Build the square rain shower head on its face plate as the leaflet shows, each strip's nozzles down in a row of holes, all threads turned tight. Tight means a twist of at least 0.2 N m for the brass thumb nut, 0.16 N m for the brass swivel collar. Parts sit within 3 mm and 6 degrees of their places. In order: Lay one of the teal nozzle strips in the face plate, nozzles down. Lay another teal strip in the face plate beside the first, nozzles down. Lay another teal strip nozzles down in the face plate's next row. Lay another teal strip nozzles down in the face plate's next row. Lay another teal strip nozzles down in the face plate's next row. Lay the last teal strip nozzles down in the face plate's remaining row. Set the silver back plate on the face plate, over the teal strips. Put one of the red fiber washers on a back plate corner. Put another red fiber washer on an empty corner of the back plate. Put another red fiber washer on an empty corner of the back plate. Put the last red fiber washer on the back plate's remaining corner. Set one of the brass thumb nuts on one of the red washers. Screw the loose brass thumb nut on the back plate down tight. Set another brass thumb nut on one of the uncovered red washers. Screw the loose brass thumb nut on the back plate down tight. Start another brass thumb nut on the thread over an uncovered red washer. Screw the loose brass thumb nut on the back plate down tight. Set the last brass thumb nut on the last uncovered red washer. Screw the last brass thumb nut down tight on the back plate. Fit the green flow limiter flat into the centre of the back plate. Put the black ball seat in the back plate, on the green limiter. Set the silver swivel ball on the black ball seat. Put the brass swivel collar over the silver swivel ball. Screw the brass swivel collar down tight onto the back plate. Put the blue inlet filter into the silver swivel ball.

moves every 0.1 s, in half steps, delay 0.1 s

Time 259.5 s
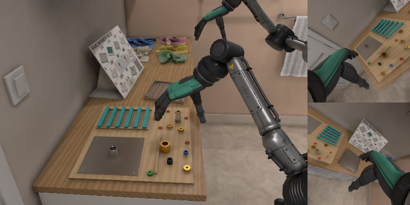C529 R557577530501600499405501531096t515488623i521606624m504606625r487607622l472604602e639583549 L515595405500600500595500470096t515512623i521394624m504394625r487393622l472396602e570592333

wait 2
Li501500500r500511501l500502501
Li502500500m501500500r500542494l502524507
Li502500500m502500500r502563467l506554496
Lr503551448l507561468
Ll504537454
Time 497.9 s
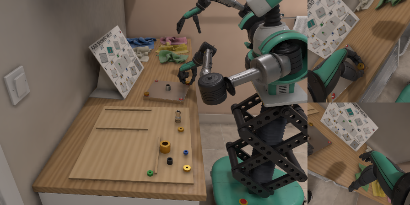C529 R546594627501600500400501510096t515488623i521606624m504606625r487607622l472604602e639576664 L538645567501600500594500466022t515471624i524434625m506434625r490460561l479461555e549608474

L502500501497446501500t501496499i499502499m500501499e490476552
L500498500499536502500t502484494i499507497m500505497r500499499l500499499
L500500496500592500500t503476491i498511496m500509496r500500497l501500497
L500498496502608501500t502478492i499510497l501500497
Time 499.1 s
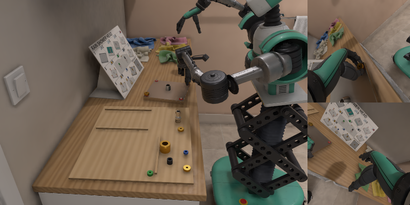C529 R546594628501600500400501510096t515488623i521606624m504606625r487607622l472604602e639576664 L538645567500600500465500406018t516467623i524433625m505435624r490460560l479461555e549602466

L503498499500442500500t500501500i500499500m500499500
L504498498500408500500e510496460
L504498498500404500500e515530479
L502500501500402500500e512542500
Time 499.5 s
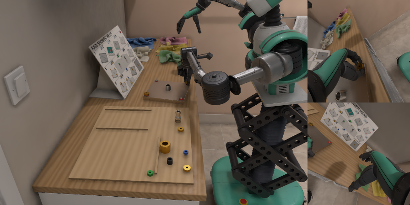C529 R546594627500600500400501510096t515488623i521606624m504606625r487607622l472604602e639576664 L538645567500600499519499402021t516469623i524432625m505432625r490460561l479461555e551604460

L499500502500394500500m500502499
L499498502499390502500
L501498503499390502500
L501498503499388502500t499503501i500499500m501503501r500500505l500500505e488506591
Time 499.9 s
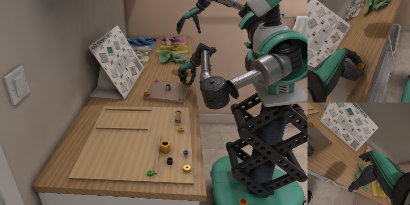C529 R546594627501600500400501510096t515488623i521606624m504606625r487607622l472604602e639576665 L538645567501600500584499446021t516469624i524432625m505434624r490460561l479461555e551610469

L501500503499388502500e489494600
L501498503499438502500e488478558
L500498500499526502500t501485496i499508499m500504498r500499500l500500499
L499500497497588501500t503471489i498515496m499511494r500500497l501500497
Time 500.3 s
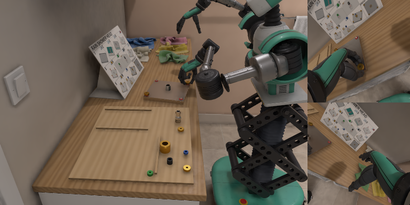C529 R546594628501600499400501510096t515488623i521606624m504606625r487607622l472604602e639576665 L538645567500600500598500479021t515470624i524432625m506436625r490460565l479461560e549607478

L500498496499608502500t503468486i498516495m499513493
L499498497502610501500t502470487i498514495m500514494r500500497l501499497
L500498500502608501500t500474489m500512495r500500497
L500498500503606499500t500477491i498514496m500511496l500500498
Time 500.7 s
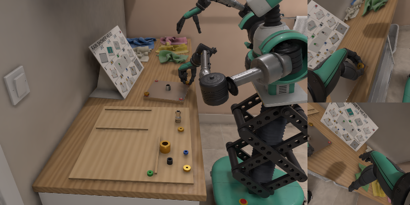C529 R546594627501600500400501510096t515488623i521606624m504606625r487607622l472604602e639576664 L538645567500600499561499421015t517466623i524434625m506437624r491460562l479460556e550604464

L500498500501602498500t499480493i498512497m500509497r499500497l500500498
L500498500503598499500t499487496i499508498m501506498r500500498
L500498500503598499500t499496499i500503499m500502499r500500501l500500501
L503498499501590498500t500501500i500500499m500500499
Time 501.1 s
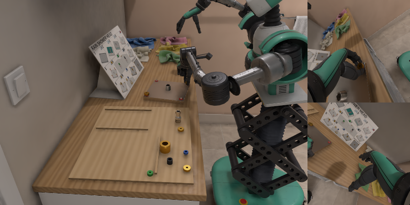C529 R546594628501600500400501510096t515488623i521606624m504606625r487607622l472604602e639576665 L537645567499600500481499402017t518466624i524433625m505436625r491460560l479460554e550603463

L504498500501526498500t499501500i500500499m500499500
L504498500500450500500t498502500i500499500m501499500
L502498497500430500500
L501498498503448499500t499500499m500500499
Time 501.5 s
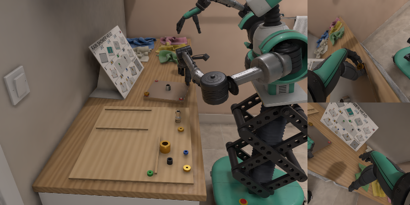C529 R546594628501600500400501510096t515488623i521606624m504606625r487607622l472604602e639576665 L538645567500600500488499401021t517469624i524432625m506433625r491460561l479460555e550603463

L500500500502462501500i500501500e506508490
L500500500500466500500i500502500e507520497
L502498501500468500500i500503500m500501499e509528501
L500498500500468500500e507528504
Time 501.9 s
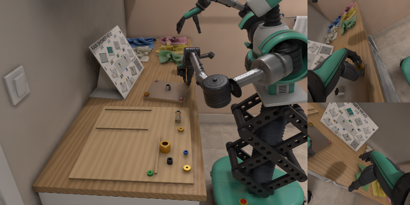C529 R546594628501600500400501510096t515488623i521606624m504606625r487607622l472604602e639576665 L538645567500600500521500402021t517469623i524433625m506433624r491460561l479460555e552606460

L500498500500462500500m500501500
L501502498497436501500
L500502500497406501500i499502499
L502500501500392500500
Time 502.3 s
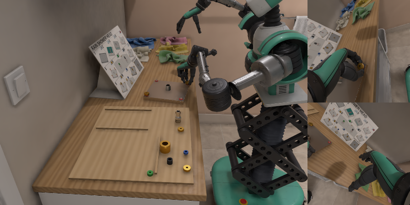C529 R546594628501600500400501510096t515488623i521606624m504606625r487607622l472604602e639576665 L538645567500600499556499417020t517469623i524433625m506434624r491460561l479460555e552609461

L502498501500390500500t498504501i499500500m501500501r500500505l500501504e488506579
L501500503498390499500i500499500m501502501e487496595
L499500502497398501500m501500501e486476597
L500498500496436502500t501486497i499507499m500505498r499499500l500499500e489474561
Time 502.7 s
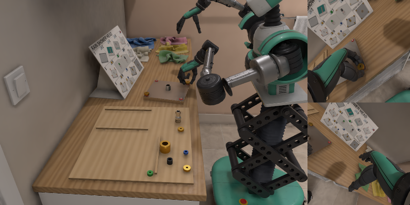C529 R546594627501600500400501510096t515488623i521606624m504606625r487607622l472604602e639576665 L538645567501600501599499484023t515472624i524433625m506435625r491460565l479461559e550611477

Lt503470489i498514496m499512494r500500497l501499498
L501500498498496499500t505461482i497519494m499517492r500500497l501500497
Lt504466484i498516494m499513494r500500497l501500497
Lt503469486m499512495r500500497
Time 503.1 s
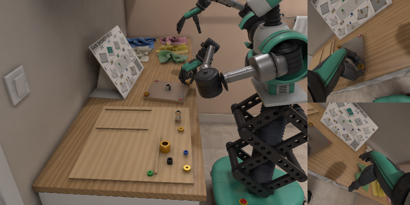C529 R546594627501600500400501510096t515488623i521606624m504606625r487607622l472604602e639576664 L539645567500600500600500503015t516468623i523436625m506438623r490460563l479461556e549608485

L498500499498508499500t502474489i498514495m500510496r500500497l500500498
L498500499498546499500t502478492i498511497m500508498r500500497l500500498
L497500498500588500500t501481493i498509497m500506498r500500497l500499498e497476416
L498500499500608500500t500484495i499508498m500504499l500499498
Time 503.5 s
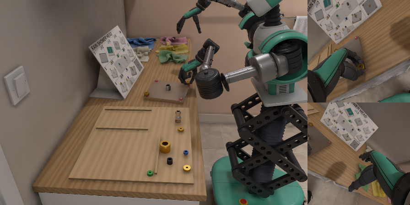C529 R546594628500600500400501510096t515488623i521606624m504606625r487607622l472604602e639576664 L538645567500600499596500471016t518468624i523435625m505440624r490460559l479460554e549605476

L500500500501608498500t497487496i500507499m501501500r500499498l500499498
L501500503503582499500t497489497i500507499m501498501l500499498
L502498504503552499500t496491497e504490465
L502500501500500500500t498493498m500497501r499499499l500499499
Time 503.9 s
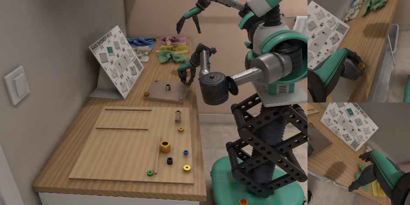C529 R545594627501600500400501510096t515488623i521606624m504606625r487607622l472604602e639576664 L538645567500600499562500422015t515467623i524433626m506439624r491459557l478459551e550602462

L502500501t500491498i499511497m500501500
Lm500503499r499499499
Lr500498499
Lt502490497i498508497
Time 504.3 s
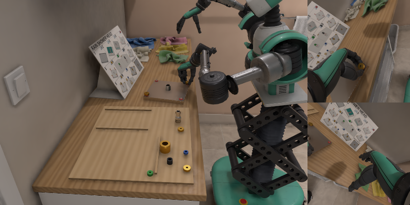C529 R546594628501600500400501510096t515488623i521606624m504606625r487607622l472604602e639576665 L538645567499600499568500427016t514468624i524435626m506439624r490458556l478458551e550603464

Li498508498m500502500
Lt501495499i499504499m500501500r500501500
Lt499500500i501500500m500500499
Lt500501500i501499500m500499500
Lt500502500i500499500m500498500
Lt500502500i500498500m500497500
Lt500503500i500497500m500496500
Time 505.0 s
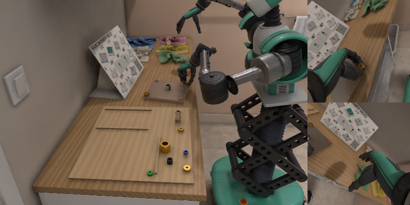C529 R546594627501600500400501510096t515488623i521606624m504606625r487607622l472604602e639576665 L538645567499600499568500427020t514470624i524432626m506437624r490458556l478458551e550603464

Lt501506500i500495500m500493500r500501502l500501501
Lt501506500i499498500m500495501r500501506l501502505
Lm500496501r500501505l500501504
Ll500501503
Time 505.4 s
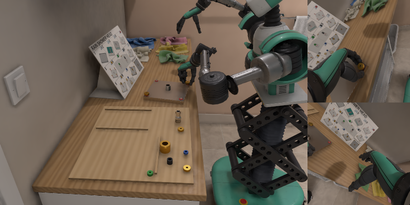C529 R546594628501600500400501510096t515488623i521606624m504606625r487607622l472604602e639576665 L538645567500600499568500427031t515476624i524429626m506430625r490459561l478460555e550603464

L502500501r500500502l501502503
L505500503r500500502
L505500503500484500500r500500502l501501503
L503500502501462498500r500500502
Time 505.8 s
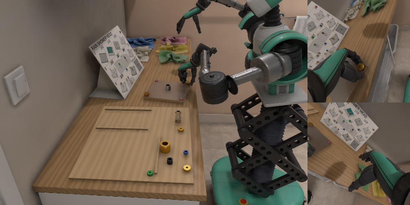C529 R546594627501600500400501510096t515488623i521606624m504606625r487607622l472604602e639576665 L538645567500600499571500430032t515476624i524429626m506430625r490459563l479462558e550603465

L502500501501448498500r500500502
L499498502500442500500r500500502l500499501
L499498502499456502500
hold
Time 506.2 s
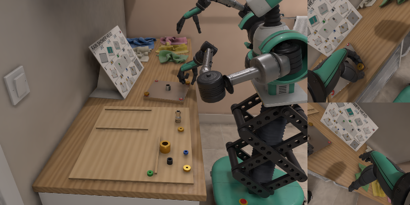C529 R546594628501600500400501510096t515488623i521606624m504606625r487607622l472604602e639576665 L539645568500600500592500461032t515476624i524429626m506430625r490459566l479461559e549606473

L500500500500496500500
Li500502500
Lt501498500m500501500
Lt501491499i500506499m500504499r500500498l500500499
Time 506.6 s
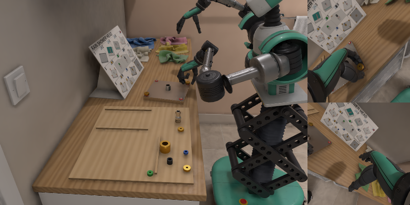C529 R546594627501600500400501510096t515488623i521606624m504606625r487607622l472604602e639576665 L539645568500600500593500462031t515476624i524431626m506430625r490459566l479461559e549606474

Lt501497500i500503500m500502500r500501500l501500500
Lt501492498i500505499m500505499r500500498l500500498
Lt499504501i500498500m500499501r500500501l500500501
hold
Lt499506501i500497500
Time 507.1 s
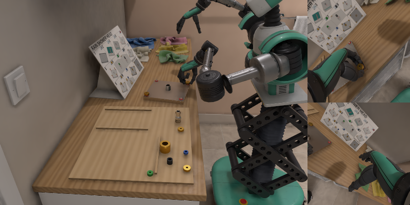C529 R546594628501600500400501510096t515488623i521606624m504606625r487607622l472604602e639576665 L539645568500600500593500462026t515473624i524433625m506432625r490460565l479461559e549606474

Lt500502500i500499500m500499500
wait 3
L498500499
L497500498m500501500
Lt500495500i500504500m500505500
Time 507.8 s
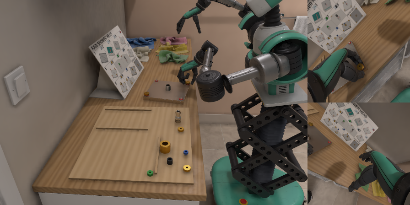C529 R546594628501600500400501510096t515488623i521606624m504606625r487607622l472604602e639576665 L538645568500600500593500462029t515475624i524431625m506431625r490460566l479461560e549606474

hold
L499498502t500499500i500501500m500501500
Lt501491498i499504499m500505498r500500499l500500499
L500500500500530500500t503475491i498512496m500511495r500500497l501500497
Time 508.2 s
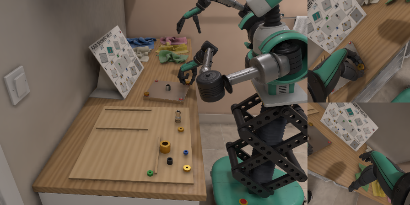C529 R546594627501600500400501510096t515488623i521606624m504606625r487607622l472604602e639576665 L538645568500600500593500462022t515472624i524434625m506435625r490460566l479461560e549606474

L501500498500574500500t505462482i498519493m499518491
L499498497500600500500t505462481i498518493r500500497l501499497e510480429
L498498499502606501500i497519493m499516492r500500497l501500497
L500498500503604499500t499465483l500500498e504470463
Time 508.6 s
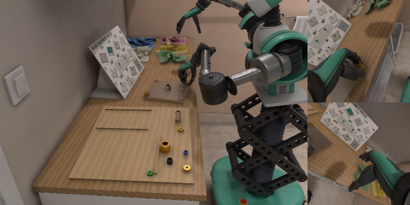C529 R546594627501600500400501510096t515488623i521606624m504606625r487607622l472604602e639576664 L538645567500600498559499419014t521467623i524435625m505440623r490460562l479460556e551603462

L502498501503600499500t495466483i497522491m501512494r500500497l500500498
L499496502503598499500t492469485i498523491m502511495l500500498
L501496503503598499500t488472486m502509496r500499497l500499498
L503496502503594499500t494477490i498518494m501508497r500500498
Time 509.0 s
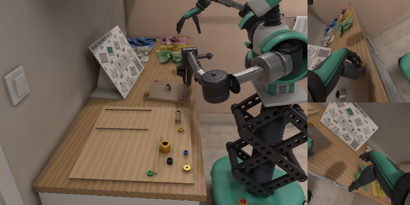C529 R545594628501600500400501510096t515488623i521606624m504606625r487607622l472604602e639576664 L537645567500600499489499401010t528464622i524434625m504443622r491460559l479460554e550601463

L504496500501560498500t495492498i499506499m500502499r500500501l500500501
L503498499500500500500t498500500i499500500m499498500
Lt498501500i499499500m499495501
Lt498501500i499498500m499495501
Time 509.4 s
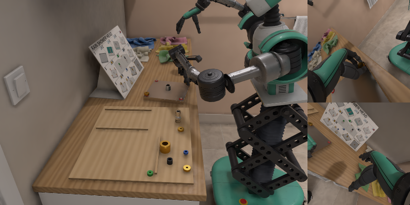C529 R545594628501600500400501510096t515488623i521606624m504606625r487607622l472604602e639576665 L537645568500600500463500407012t529465623i523432626m504444622r491460559l479460554e549602466

Lt499502499i500499499m500496500
Lt497508500i500496499m500491500r500500501l500500501
Lt492507501i501498499m501492501r500500502l500500502
Lt491508502i500497500m502491502r500500503l500500503
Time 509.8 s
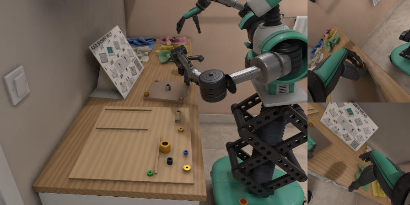C529 R546594628501600500400501510096t515488623i521606624m504606625r487607622l472604602e639576664 L537645568500600500464500407019t527468622i523430625m503439623r491460560l479460554e549602466

Lt492504501i500501500m502495502r499499503
L498490499t495503501i500502501r499500503
L500476500m501499501r500500502l500500502
L500474500t498501500r500500502
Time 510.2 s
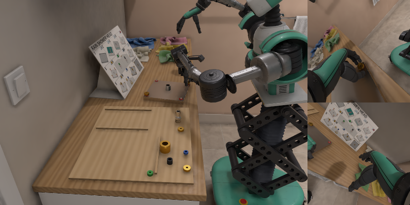C529 R546594628501600500400501510096t515488623i521606624m504606625r487607622l472604602e639576664 L537643567500600500464500407031t517476624i523429626m505430625r490459564l478460557e549601466

Lt499500500r500500502
Lt499500500
Ll501501501
Li500501500m500501500
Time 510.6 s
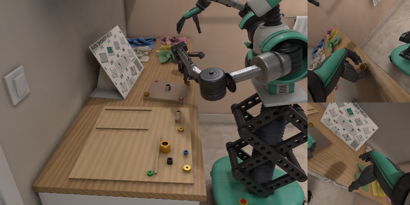C529 R546594628501600500400501510096t515488623i521606624m504606625r487607622l472604602e639576664 L537641567500600500464500407032t515477624i523430626m506430625r490460566l478461559e549601466

L499488490500496500500t500499500
L498470473500488500500
L493452454500478500500
L490438436500472500500
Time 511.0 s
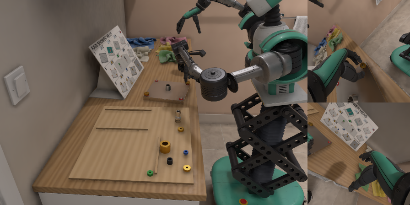C529 R546594628501600499400501510096t515488623i521606624m504606625r487607622l472604602e639576664 L536635562500600500472500404030t515476624i523431626m506431625r490460566l479461560e550598460

L487436425500470500500e524466426
L486440419500468500500e531464421
L484446414498468499500e540468419
L485454409498468499500
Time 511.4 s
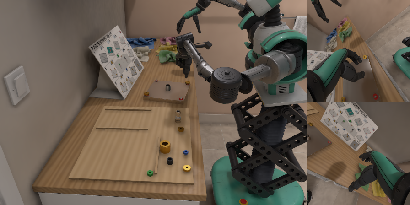C529 R546594628501600499400501510096t515488623i521606624m504606625r487607622l472604602e639576664 L533622544499600500496500400030t515476624i523431626m506431625r490460566l479461560e557591443

L484462406498468499500
L483468404498468499500
L484476402499468497500
L485484400499468497500
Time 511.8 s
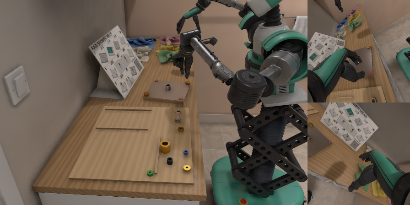C529 R546594627501600499400501510096t515488623i521606624m504606625r487607622l472604602e639576664 L530615526499600500518500402030t515476624i523431626m506431625r490460566l479461560e566588431

L484494399498468499500
L482500398500468500500
L483508401500468500500
L483516401498468499500
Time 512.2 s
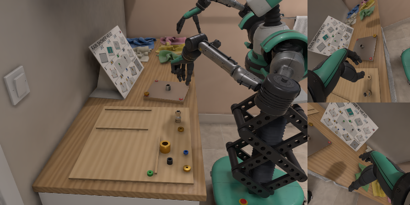C529 R546594627501600499400501510096t515488623i521606624m504606625r487607622l472604602e639576664 L526615501499600501544501410030t515476624i523431626m506431625r490460566l479461560e588586416

L483526404498468499500
L484534406498468499500
L486544410498468499500
L486556415500468500500
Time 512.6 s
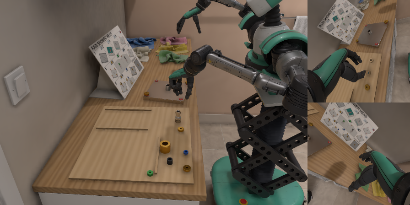C529 R546594627501600500400501510096t515488623i521606624m504606625r487607622l472604602e639576664 L523622480500600500565500424030t515476624i523431626m506431625r490460566l479461560e604584410

L487566429500468500500
L489574444499470502500
L494568464499474502500
L498554480500482500500
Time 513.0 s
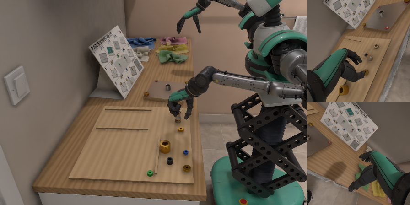C529 R546594627501600500400501510096t515488623i521606624m504606625r487607622l472604602e639576664 L521637467500600500580500440030t515476624i523431626m506431625r490460566l479461560e612582409

L500534493500490500500
hold
hold
hold
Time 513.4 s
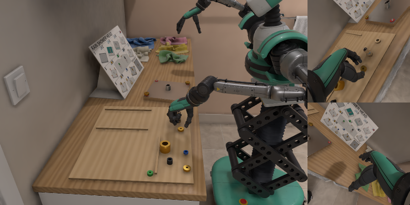C529 R546594627501600500400501510096t515488623i521606624m504606625r487607622l472604602e639576665 L521642466500600500583500444030t515476624i523431626m506431625r490460566l479461560e612582409

hold
L500500500
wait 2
L500502500
L501510498
L502518497498498499500
L502518497
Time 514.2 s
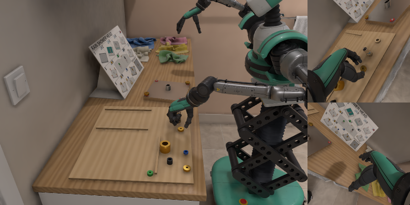C529 R546594627501600500400501510096t515488623i521606624m504606625r487607622l472604602e639576665 L521643466500600500583500444030t515476624i523431626m506431625r490460566l479461560e612582409

L501516498
L500514500
L500514500
hold
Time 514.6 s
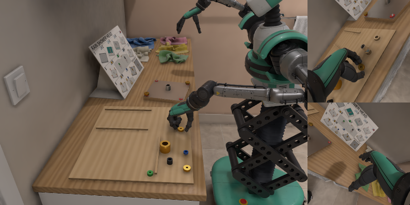C529 R546594627501600500400501510096t515488623i521606624m504606625r487607622l472604602e639576665 L521647465500600500583500444030t515476624i523431626m506431625r490460566l479461560e612582409

L500502500
hold
Lt500496500i500506500m500505500
hold
Lt500496500i500507499m500505500
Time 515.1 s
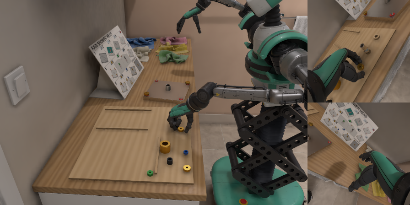C529 R546594628501600500400501510096t515488623i521606624m504606625r487607622l472604602e639576665 L521648465500600500583500444026t516474624i524433626m506433625r490460566l479461560e611582409

Lt499496500i500508499m500505500
Lt499496500i500503499m500505500
Lt500501500i500501500m500505500
Lt501495499i499503499m500502499r500500499
